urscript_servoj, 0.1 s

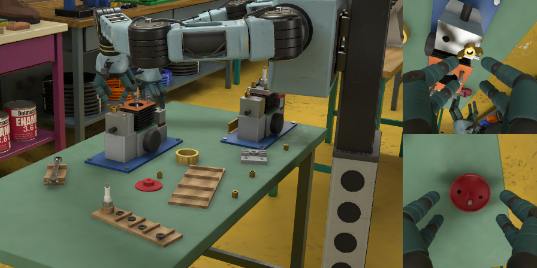R joints 78 39 -95 58 89 -74 48, 583 -312 62, 0 0 -100, 89 -46 0, 75, tips 18 -46 131, 19 46 131, -19 46 131, -19 -46 131. L joints 84 25 -85 79 -89 76 63, 546 34 184, 5 -28 -96, 99 17 0, 27, tips 18 22 131, 19 -21 131, -19 -22 131, -19 22 131. Torso joints 709. Base. Camera -150 1585 648, 26 -91 -32, -96 -29 3
servoj([1.3647, 0.6748, -1.6652, 1.0156, 1.5478, -1.2963, 0.8321]) # right
rq_move(84) # right
set_thumb([0.018, -0.046, 0.131]) # right
set_index([0.019, 0.046, 0.131]) # right
set_middle([-0.019, 0.046, 0.131]) # right
set_ring([-0.019, -0.046, 0.131]) # right
servoj([1.4679, 0.4331, -1.4856, 1.3804, -1.5467, 1.3317, 1.1004]) # left
rq_move(194) # left
set_thumb([0.018, 0.022, 0.131]) # left
set_index([0.019, -0.021, 0.131]) # left
set_middle([-0.019, -0.022, 0.131]) # left
set_ring([-0.019, 0.022, 0.131]) # left
set_torso([0.709])
set_base([0.000, 0.000, 0.0000])

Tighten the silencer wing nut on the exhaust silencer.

rq_move(83) # right
set_ring([-0.019, -0.047, 0.131]) # right
servoj([1.5000, 0.4560, -1.5393, 1.5032, -1.7314, 1.2832, 1.9010]) # left
rq_move(193) # left
set_thumb([0.018, 0.021, 0.131]) # left
set_middle([-0.019, -0.021, 0.131]) # left
set_ring([-0.019, 0.021, 0.131]) # left
set_base([0.000, 0.000, 0.0002])
